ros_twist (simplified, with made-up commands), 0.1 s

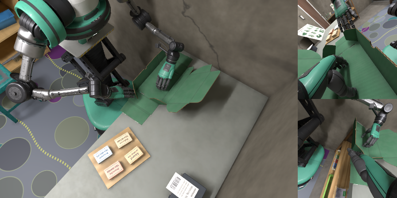R 320 -166 845, -4 -12 -99, 27 95 -13, 28, tips 56 104 74, 26 140 101, 5 153 102, -16 144 99, -40 123 85. L 442 101 817, 2 -1 -100, -12 99 -1, 76, tips 16 -2 124, 21 -92 126, 4 -93 125, -13 -94 121, -27 -95 107. Base. Camera 751 -452 1755, -28 38 -88, 80 60 1

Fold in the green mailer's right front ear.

right_twist: {linear: {x: 0.097, y: 0.124, z: 0.010}, angular: {x: 0.11, y: -0.12, z: 0.02}}
right_gripper: {position: 0.028}
right_thumb: {thumb_x: 0.000, thumb_y: 0.000, thumb_z: 0.000}
right_index: {index_x: 0.000, index_y: 0.000, index_z: 0.000}
right_middle: {middle_x: 0.000, middle_y: 0.000, middle_z: 0.000}
right_ring: {ring_x: -0.011, ring_y: -0.006, ring_z: -0.003}
right_little: {little_x: 0.000, little_y: 0.000, little_z: 0.000}
left_twist: {linear: {x: 0.000, y: 0.000, z: 0.000}, angular: {x: 0.00, y: 0.00, z: 0.00}}
left_gripper: {position: 0.076}
left_thumb: {thumb_x: 0.000, thumb_y: 0.000, thumb_z: 0.000}
left_index: {index_x: 0.000, index_y: 0.000, index_z: 0.000}
left_middle: {middle_x: 0.000, middle_y: 0.000, middle_z: 0.000}
left_ring: {ring_x: 0.000, ring_y: 0.000, ring_z: 0.000}
left_little: {little_x: 0.000, little_y: 0.000, little_z: 0.000}
cmd_vel: {linear: {x: 0.000, y: 0.000}, angular: {z: 0.00}}
